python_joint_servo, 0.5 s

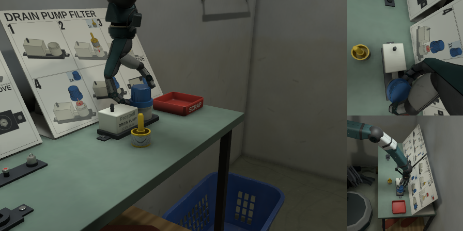R joints -2 86 61 33 -53, 597 4 897, -34 -49 -80, 46 65 -60, 59, tips 16 9 125, 21 82 125, 4 83 125. Torso joints 935. Base. Camera -41 487 1122, 68 -65 -33, -68 -73 2
arm.servo_j([-0.040, 1.495, 1.064, 0.576, -0.919])
arm.gripper.move(0.059)
arm.move_thumb(0.016, 0.009, 0.125)
arm.move_index(0.021, 0.082, 0.125)
arm.move_middle(0.004, 0.083, 0.125)
torso.move(0.935)
base.move(0.000, 0.000, 0.000)

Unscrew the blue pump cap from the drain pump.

arm.servo_j([-0.034, 1.504, 1.045, 0.591, -0.845])
arm.gripper.move(0.067)
arm.move_thumb(0.016, 0.005, 0.125)
arm.move_index(0.022, 0.087, 0.125)
arm.move_middle(0.004, 0.088, 0.125)
